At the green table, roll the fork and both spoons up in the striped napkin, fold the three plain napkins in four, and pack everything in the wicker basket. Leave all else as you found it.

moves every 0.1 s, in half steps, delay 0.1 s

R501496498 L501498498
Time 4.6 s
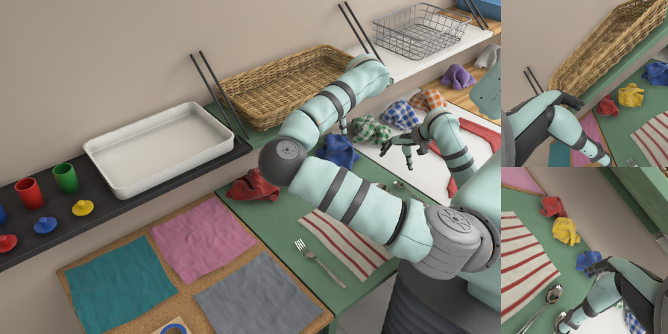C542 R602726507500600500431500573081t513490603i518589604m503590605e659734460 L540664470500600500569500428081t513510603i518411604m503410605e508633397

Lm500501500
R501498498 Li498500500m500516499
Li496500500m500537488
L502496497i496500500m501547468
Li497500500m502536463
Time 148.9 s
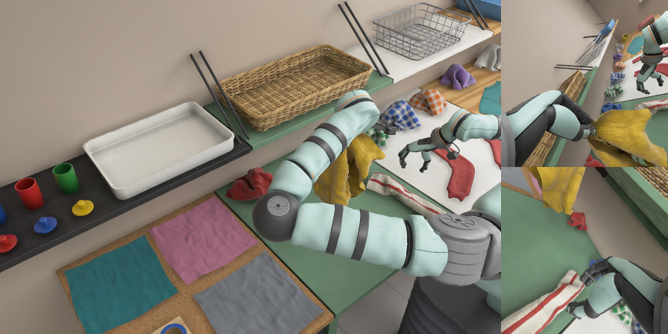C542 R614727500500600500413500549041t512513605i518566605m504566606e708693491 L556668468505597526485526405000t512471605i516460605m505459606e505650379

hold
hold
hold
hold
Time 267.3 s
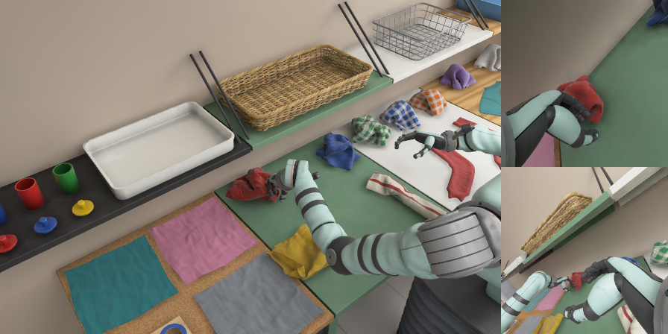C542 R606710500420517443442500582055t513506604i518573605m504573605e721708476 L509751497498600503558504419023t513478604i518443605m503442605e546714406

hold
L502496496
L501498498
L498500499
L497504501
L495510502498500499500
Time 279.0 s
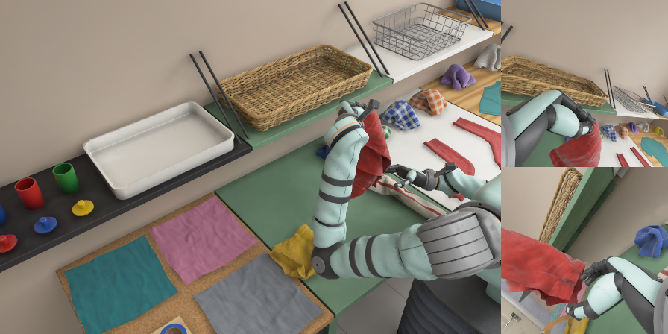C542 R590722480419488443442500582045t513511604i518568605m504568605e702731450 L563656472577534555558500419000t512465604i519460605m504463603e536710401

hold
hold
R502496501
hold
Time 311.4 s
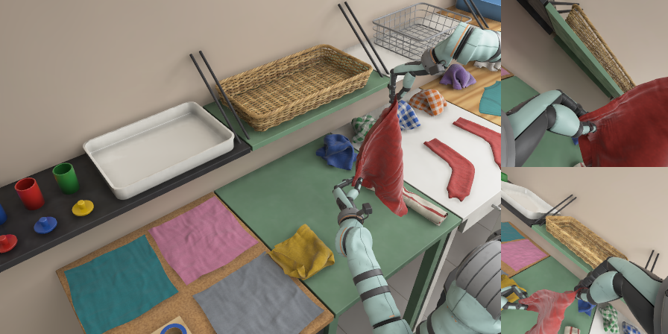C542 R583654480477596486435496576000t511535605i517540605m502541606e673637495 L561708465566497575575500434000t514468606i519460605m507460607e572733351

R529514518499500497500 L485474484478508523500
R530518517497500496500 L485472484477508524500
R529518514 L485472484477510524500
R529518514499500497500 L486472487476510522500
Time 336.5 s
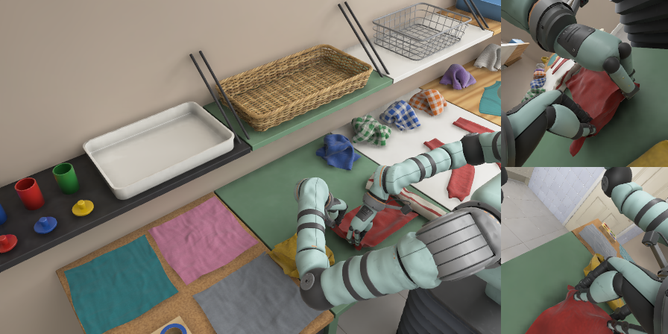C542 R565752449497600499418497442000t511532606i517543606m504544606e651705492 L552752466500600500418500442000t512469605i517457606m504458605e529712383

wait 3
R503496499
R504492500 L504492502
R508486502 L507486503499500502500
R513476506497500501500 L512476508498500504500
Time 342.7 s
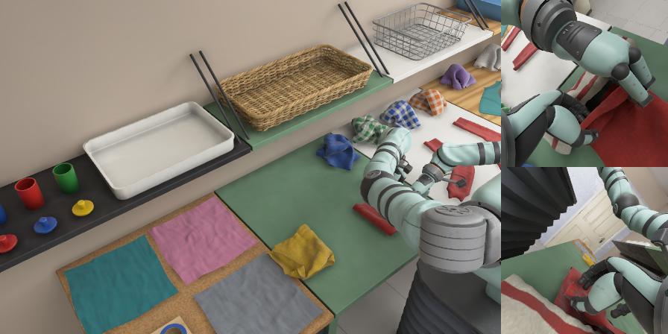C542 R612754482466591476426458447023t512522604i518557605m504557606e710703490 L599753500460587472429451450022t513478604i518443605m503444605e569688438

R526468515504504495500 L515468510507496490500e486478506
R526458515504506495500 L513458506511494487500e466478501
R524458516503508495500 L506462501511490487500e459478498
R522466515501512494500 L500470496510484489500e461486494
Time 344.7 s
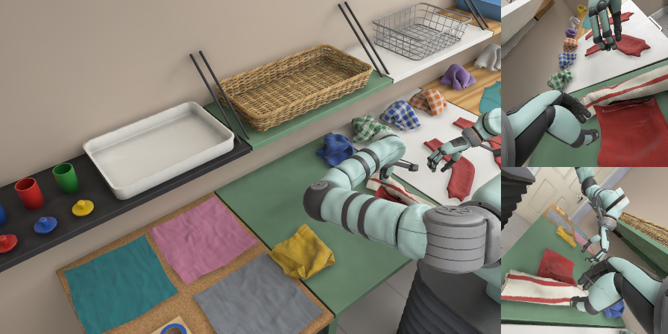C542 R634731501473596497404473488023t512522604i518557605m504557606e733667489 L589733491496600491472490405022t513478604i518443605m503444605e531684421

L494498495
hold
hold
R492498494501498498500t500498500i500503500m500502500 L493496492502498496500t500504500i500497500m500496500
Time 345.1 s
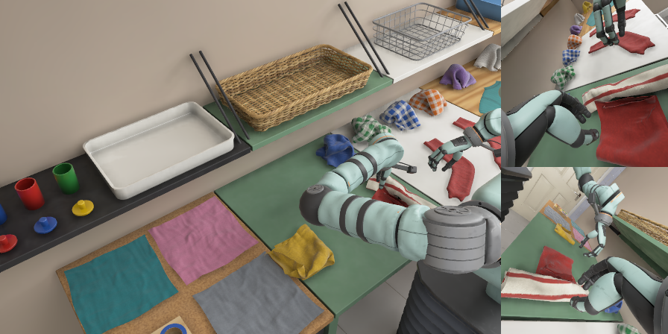C542 R635731502474597498404474491023t512522604i518557605m504557606e733666489 L588733490498600491475491404022t513478604i518443605m503444605e530684419

R481500489502494496500t500496500i500504500m500504500 L485494486502494492500t500509500i500491500m500490500
R466502484502490496500 L470490479502490487500t500511500i500489500m500489500
R453506478501488494500 L458486471502486481500i500492500
R442510472503484490500 L448484464502480477500
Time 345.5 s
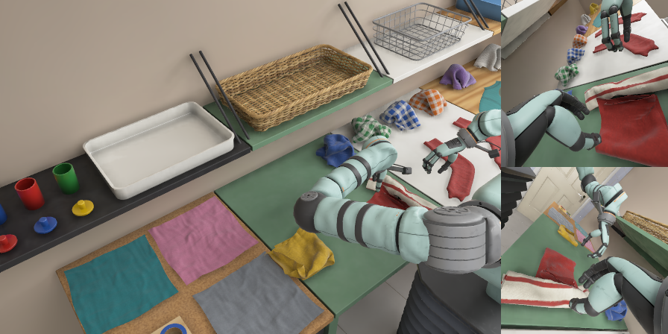C542 R628732499477597497404477484030t512518604i518560605m504561606e728671493 L582732486508599493482495402042t513487604i518433605m503433605e524686411

R436510472504482491500 L444484460503478475500
R434510471503480490500 L442482459504478473500
R439512471503480490500 L444482460502478472500
R444514473503480490500 L446482461502478472500
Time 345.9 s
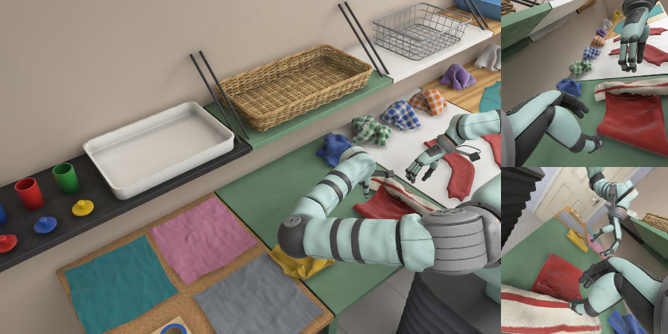C542 R614736493485599496406485469030t512518604i518560605m504561606e713682500 L570728478529596498498499400045t513489604i518432605m503432605e515686394

R447514472503482490500 L448482460503478470500
R449514471503484493500 L451482459505480471500
R453516473503486495500 L451480459508482470500
R452516475502488496500 L453480460508482470500
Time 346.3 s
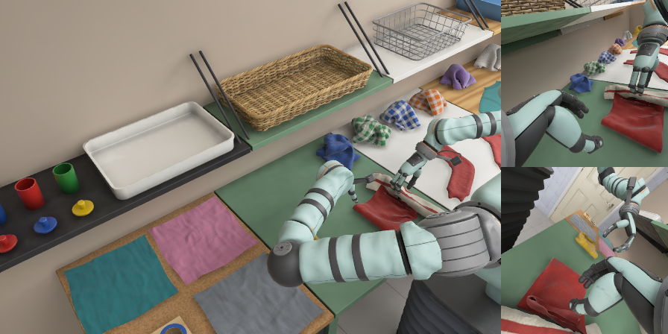C542 R603740488492600496410491457030t512518604i518561605m504561606e699688504 L559724470549587508514502401045t513489604i518432605m503432605e510685375

R454516476504490497500 L455480460508482470500
R457518475504490495500 L455480460508482469500
R458520476504490495500 L456478461508484469500
R461520479502490496500 L458480462508484470500
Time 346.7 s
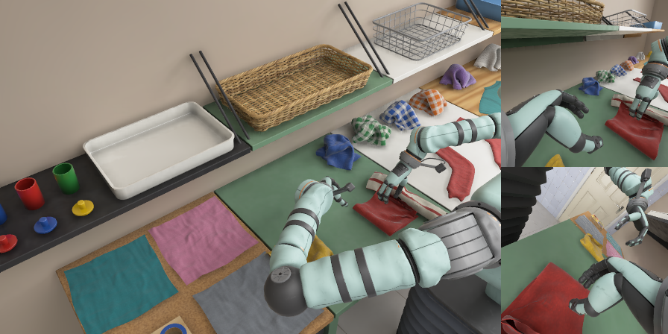C542 R593745483496600498414496450030t512518604i518561605m504561606e686693505 L549720461566572521528503404045t513489604i518432605m503432605e509681358

R466520479502490496500 L462482464508484470500
R471520482504490495500 L464482465508482469500
R478520485504490495500 L465482466508482469500
R484520488 L467486467512484470500
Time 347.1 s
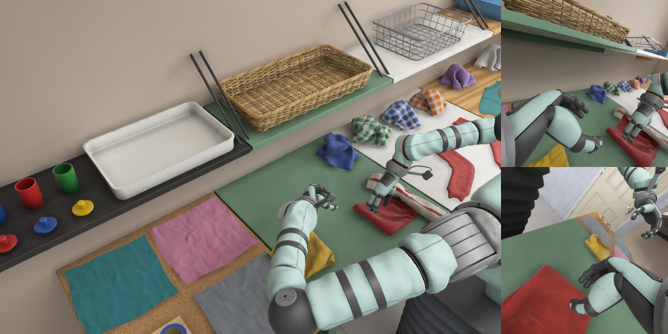C542 R587749479499600500417499444030t512518604i518561605m504561606e677696504 L542716455576556533539501408045t513489604i518432605m503432605e511680348

R489522490500496500500 L470488466514484471500
R493522492500498500500 L474488467516484472500
R494522495 L475488468517486473500
R495522496 L481490471515486474500
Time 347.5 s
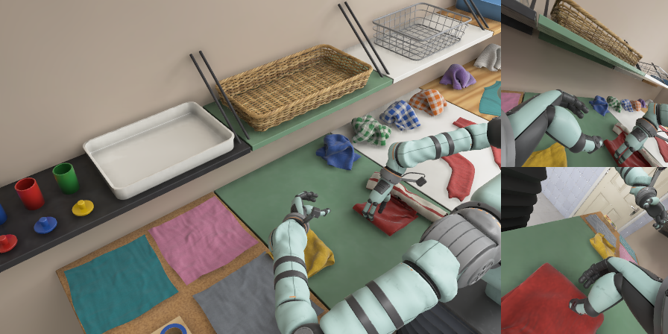C542 R584755477500600500419500442030t512518604i518561605m504561606e673698502 L535713448581535548551501414045t513489604i518432605m503432605e518688336

R499520497 L485494475513488477500
R501512498 L490496484510492485500
R501506498 L495496491506494492500
L500496496
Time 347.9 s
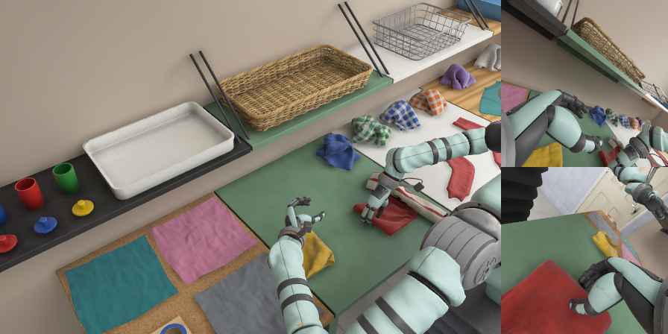C542 R583759477500600500419500442030t512518604i518561605m504561606e671701500 L531711444580519556557500418045t513489604i518432605m503432605e527698330

R503498499 L503496499501500498500
hold
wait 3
R504498500 L504496500
L506496501
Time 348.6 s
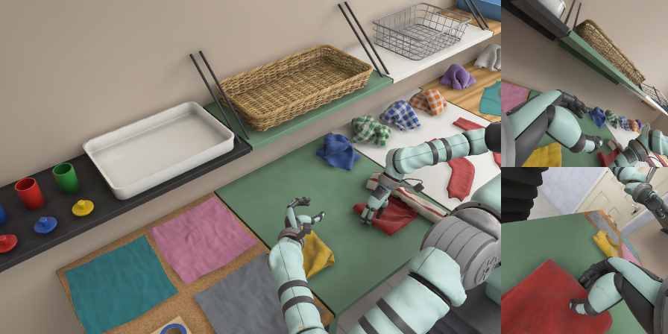C542 R583759477500600500419500442030t512518604i518561605m504561606e671701500 L531711443580517557558500418045t513489604i518432605m503432605e529699329

R504496502
hold
hold
R501498498
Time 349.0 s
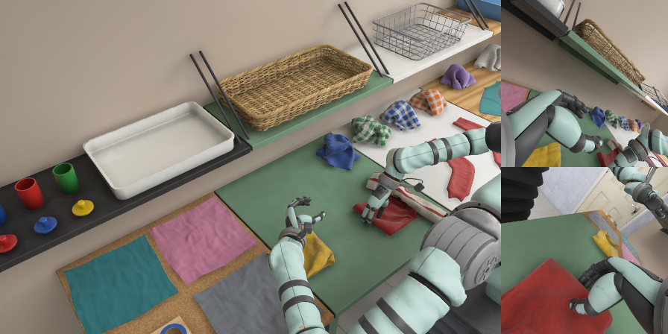C542 R583759477500600500419500442030t512518604i518561605m504561606e672701500 L531711444580517557558500418045t513489604i518432605m503432605e528699329

R501500498
R503502499
R503502499
R503502499
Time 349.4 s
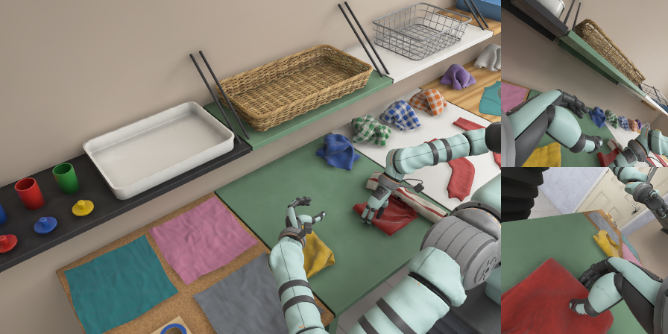C542 R583760477500600500419500442030t512518604i518561605m504561606e672701500 L531711444580517557558500418045t513489604i518432605m503432605e528699329

hold
hold
L502498501
Rt501500501
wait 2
Rt501505500i500495500m500494500
R505502503t501506500
Rt501507500i500495500m500494500
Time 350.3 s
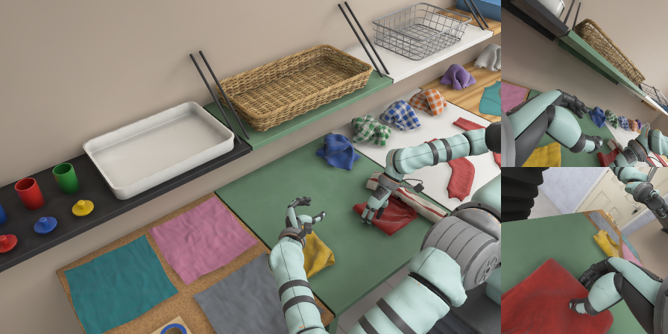C542 R583760477500600501419501442029t512518605i518560605m504560606e672701500 L531711444580517557558500418045t513489604i518432605m503432605e528699329

R506502501t500506500i500495500m500494500
R506502501t500506499i500495500m500494499
R506502501t500507499i500495500m500494499
R505502503t500507500i500495500m500494500
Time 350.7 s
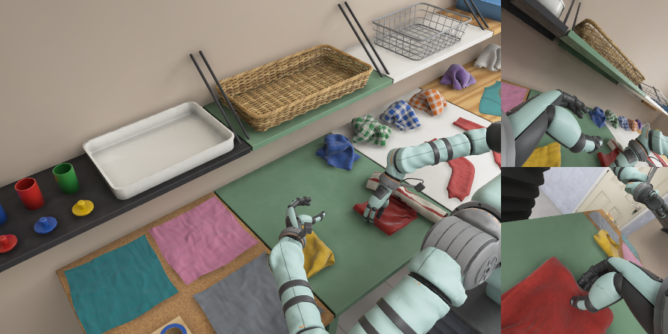C542 R584760478500600501419501442015t512524605i518552605m504551606e673701500 L531711444580517557558500418045t513489604i518432605m503432605e528699329

R505502503i500494500m500495500
R505502503t501501500i500494500m500494500
R507502503i500493499m500493499
R507502503i500493499m500493499
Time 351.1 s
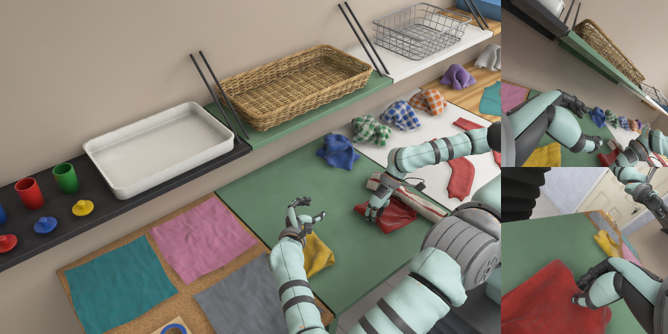C542 R585760478500600501419500442008t512527605i518548606m504547606e673701501 L531711444580517557558500418045t513489604i518432605m503432605e528699329

R507502503i500494499m500493499
Ri499494499m500494499
Rt500505499i499497499m500497498
Rt501512497i499494498m500496497
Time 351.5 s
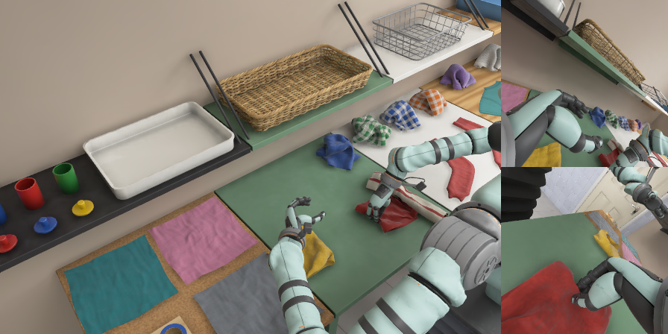C542 R585760478500600500419500442004t512526605i518542605m503542607e674701501 L531711444580517557558500418045t513489604i518432605m503432605e528699329

Rt502517494i499491496m500494496
Rt502518494i499490496
hold
hold
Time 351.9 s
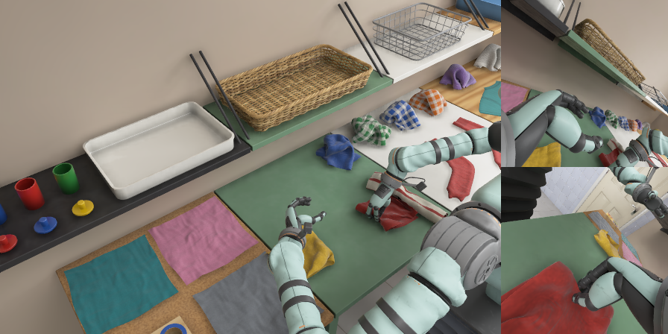C542 R586760479500600500419500442001t512528605i519541605m502542606e674701501 L531711444580517557558500418045t513489604i518432605m503432605e528699329

R496494498499504502500t502518494i498490496m502493497
R487488498498508504500
R477486498496516505500
R469486496495522506500t502519494i495493497
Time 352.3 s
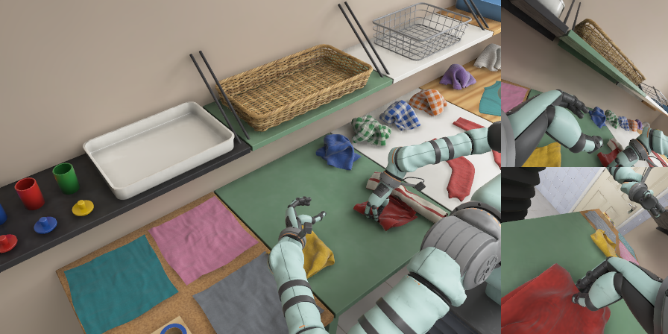C542 R582758478498600499415498448000t512527605i521539604m504542606e673701500 L531711444580517557558500418045t513489604i518432605m503432605e528699329

R466488497497524507500m500492496
R470492499498524508500i496492496
R473494500498524508500t503519494i499490496
R477494502497524505500
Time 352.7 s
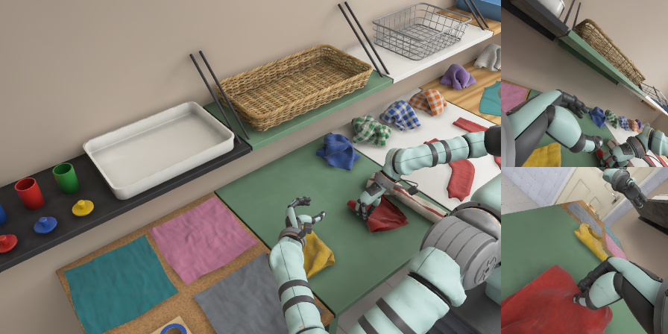C542 R575757478493600497407492464000t511528605i519541605m502542606e671704498 L531711444580517557558500418045t513489604i518432605m503432605e528699329

R485496504498518504500m502491496
R492498503500512504500
Rt503520493
hold
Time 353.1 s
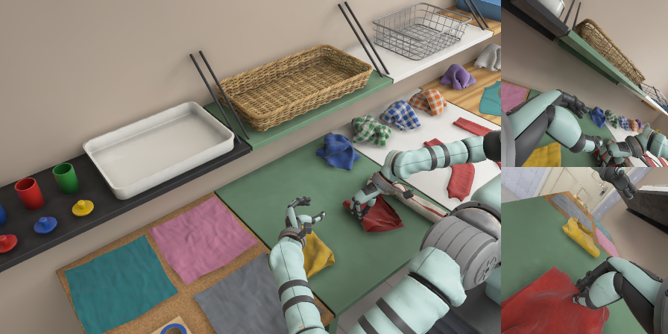C542 R572757479490599497404490474000t512528605i521538604m504542607e670706496 L531711444580517557558500418045t513489604i518432605m503432605e528699329

hold
R497496501499504502500
R491496500501508503500
R484498501500512504500
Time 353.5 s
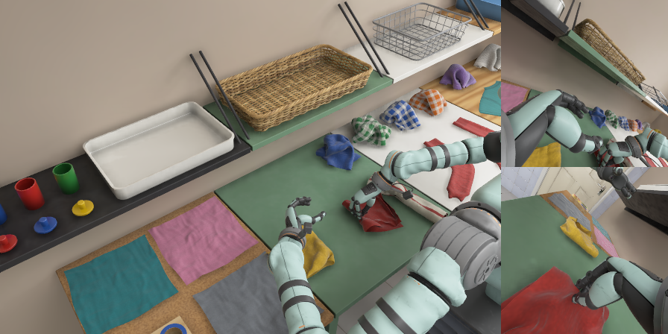C542 R571756479489599498403489477000t512528605i521539604m504542607e670707496 L531711444580517557558500418045t513489604i518432605m503432605e528699329

R476498504499518506500
R468498507498526508500
R464496511500528509500
R465496518500530509500
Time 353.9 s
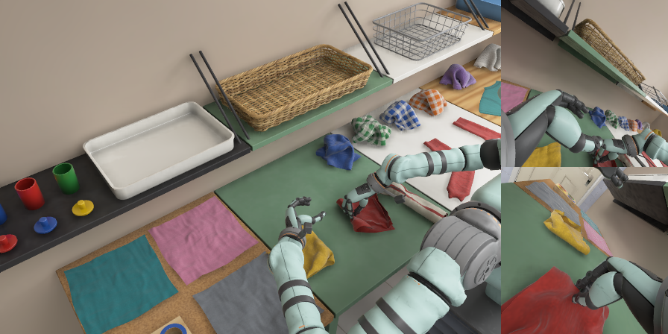C542 R565757480484599498402484491000t512528605i521538604m504542607e667711492 L531711444580517557558500418045t513489604i518432605m503432605e528699329

R466498526500530509500
R466498530502530510500
R468498534504530511500
R468498538504528511500
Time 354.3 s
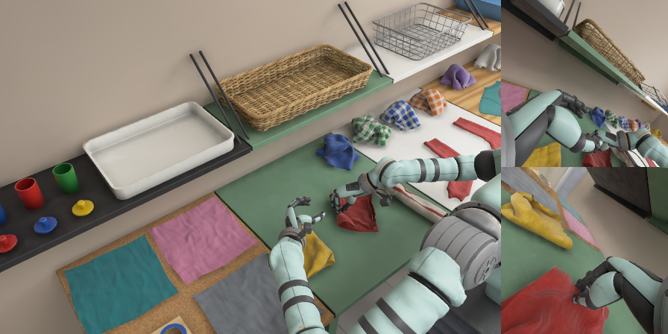C542 R556757486478598503403478513000t511528605i521538604m504542607e662716485 L531711444580517557558500418045t513489604i518432605m503432605e528699329

R465496541504528511500
R463496544506530512500
R462498546506530512500
R462498546504530511500
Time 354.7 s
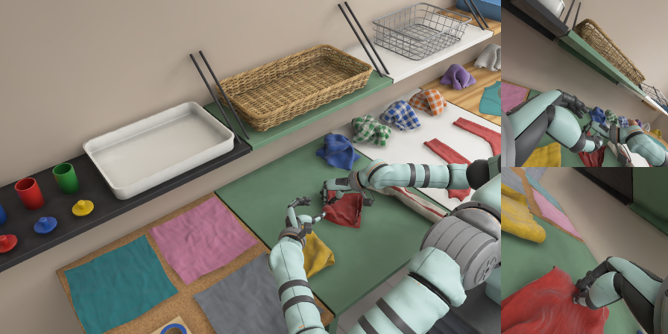C542 R546757498471595512412469536000t511528605i521538604m504542607e653719477 L531711444580517557558500418045t513489604i518432605m503432605e528699329

R462498546505528509500
R463498549505526507500
R469500552504526506500
R472502549505524504500
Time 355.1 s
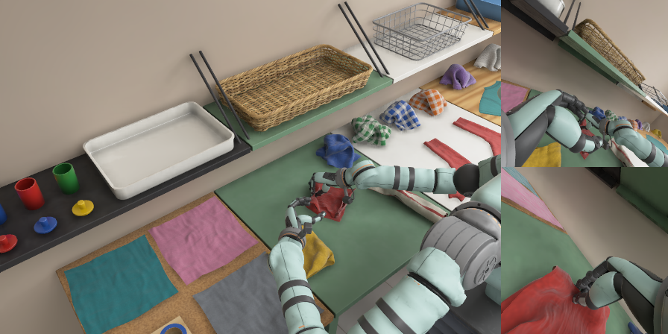C542 R538757509470593520423464552000t511528605i521538604m504542607e642716472 L531711444580517557558500418045t513489604i518432605m503432605e528699329

R477502542505522504500e448464497
R485500531503516504500e462466506
R492498521502508501500e475476506
R497498510502504501500e486488502
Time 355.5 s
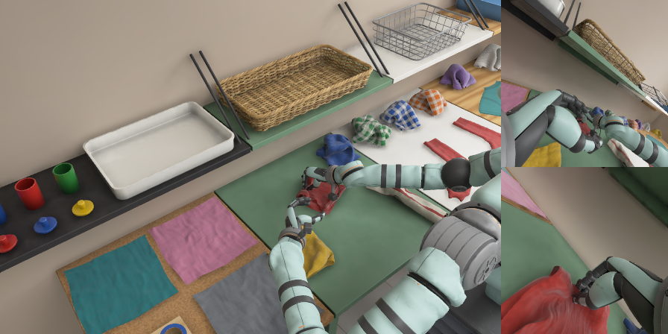C542 R534758516470592525430461560000t511528605i521538604m504542607e633710472 L531711444580517557558500418045t513489604i518432605m503432605e528699329

Re494494499
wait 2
Rm500491495
Rt503514495i496497498m499496496
Rt502503498i497507501m499508499
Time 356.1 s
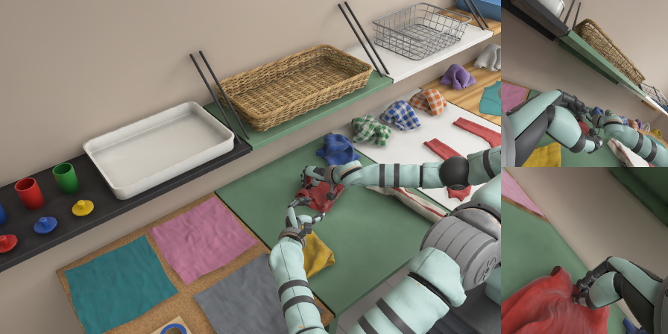C542 R534758516470592525430461560000t511528605i521538604m504542607e633710472 L531711444580517557558500418045t513489604i518432605m503432605e528699329

Rt502495500i498517502m500512499
Rt502492500i500517500m501514498
Rt502492501i498513500
Rt501495500i499505499m500504499
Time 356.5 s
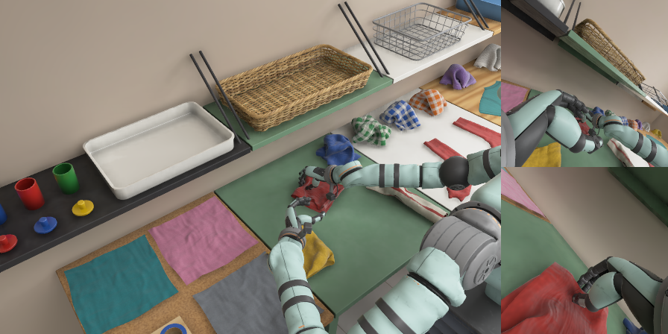C542 R534758517470592526430461560014t512526604i519552606m504553606e633710472 L531711444580517557558500418045t513489604i518432605m503432605e528699329

hold
Rt500497500i500499500
Rt500497500
Rm500500501
Rt500496501
hold
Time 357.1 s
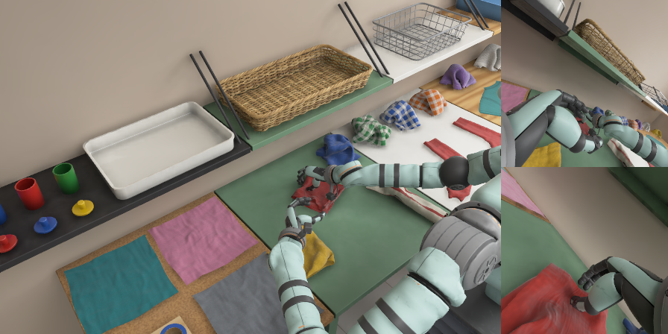C542 R534758516470592526430461560022t513522604i518557605m504557606e633710472 L531711444580517557558500418045t513489604i518432605m503432605e528699329

hold
R504490500
R505482498
R505468498t500499501
R510458498t500502500
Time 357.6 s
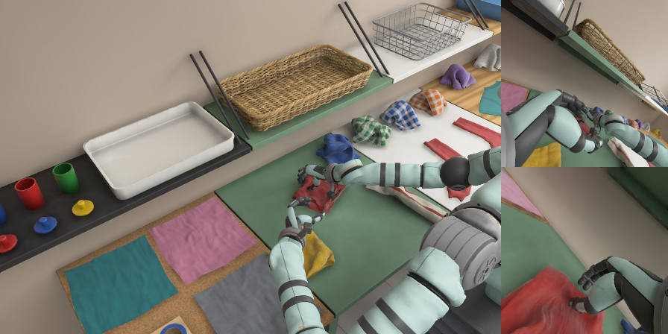C542 R534755516470592525430461560025t513519605i518557605m504557606e634711473 L531711444580517557558500418045t513489604i518432605m503432605e528699329

R516458499498500499500
R521460501497502496500
R532464507495504496500
R541468511494504495500
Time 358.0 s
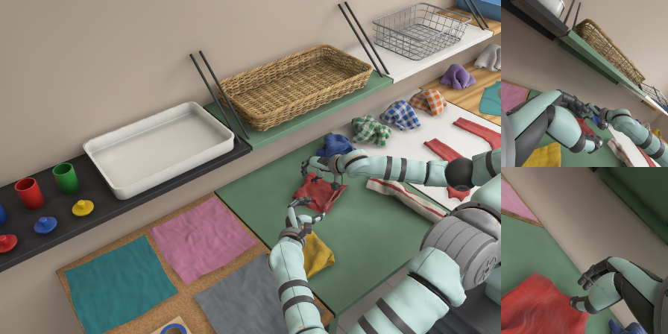C542 R538747517472593524430463562023t513521605i518557605m504557606e638712474 L531711444580517557558500418045t513489604i518432605m503432605e528699329

R549470514495504496500e535504528
R556472518496504494500e545498541
R559476520495504493500e543500534
R561480520494504495500e541504522
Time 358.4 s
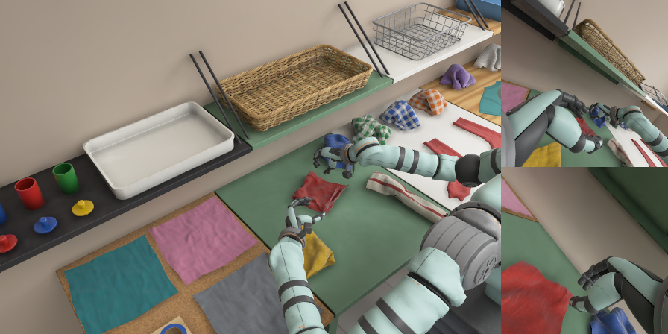C542 R549742520477595522431468565023t513521605i518557605m504557606e647714479 L531711444580517557558500418045t513489604i518432605m503432605e528699329

R558484521494504495500
R557490521496504494500
R554494521496506494500
R552496521495508496500
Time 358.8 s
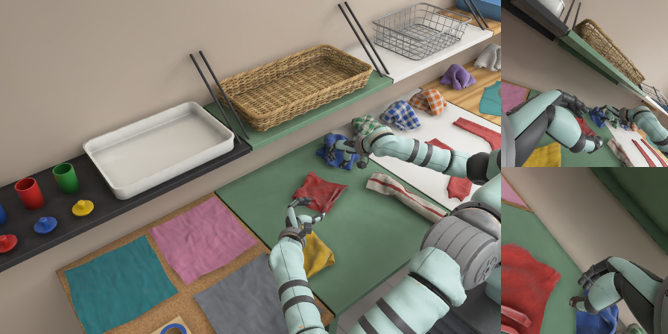C542 R563739525482597518432475569023t513521605i518557605m504557606e657716483 L531711444580517557558500418045t513489604i518432605m503432605e528699329

R552498521495508496500
R550498520495508496500
R551498522495510496500
R551500522494510495500
